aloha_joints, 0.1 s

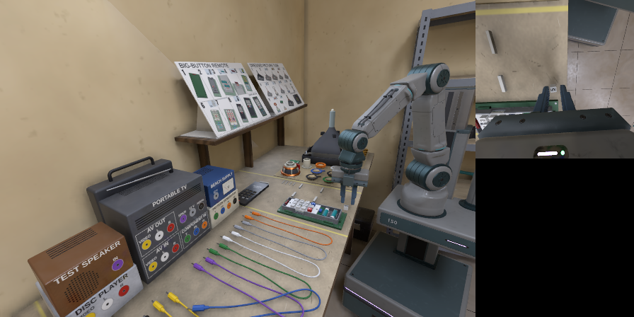R joints 38 8 16 116 -2 56 -38, 426 -159 38, 0 0 -100, -28 96 0, 21. Torso joints 264. Base. Camera 1153 122 479, -60 -73 -33, -75 66 -9
[0.663, 0.140, 0.272, 2.032, -0.041, 0.978, -0.655, 0.20, 0.264, 0.000, 0.000, 0.000]

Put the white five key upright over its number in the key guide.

[0.661, 0.150, 0.273, 2.026, -0.045, 0.974, -0.659, 0.20, 0.264, 0.000, 0.000, 0.001]
